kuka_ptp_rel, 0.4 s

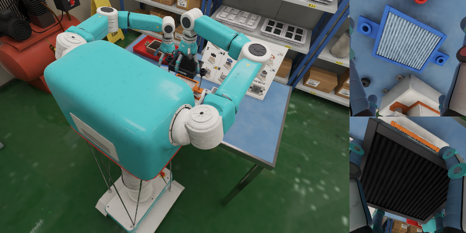R joints 96 25 -70 89 97 -93 3, 416 8 240, 0 0 -100, 16 99 0, 126, tips 0 -74 121, 62 0 126, 0 72 122, -62 0 126. L joints 75 43 -72 81 -96 84 55, 530 198 102, 0 -1 -100, 100 6 0, 126, tips 0 85 116, 85 0 116, 0 -85 116, -85 0 115. Torso joints 457. Base. Camera -269 -366 836, 53 31 -79, 58 -81 6

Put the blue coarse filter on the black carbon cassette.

R: PTP_REL {A1 -2.05, A2 -0.58, A3 -1.34, A4 0.52, A5 -2.07, A6 1.65, A7 0.23}
R: GRIP(118.8)
R: SET_middle({middle_x 0.0, middle_y -0.1, middle_z 0.0})
L: PTP_REL {A1 -1.74, A2 -1.14, A3 -0.88, A4 -1.60, A5 -1.42, A6 -2.02, A7 -0.76}
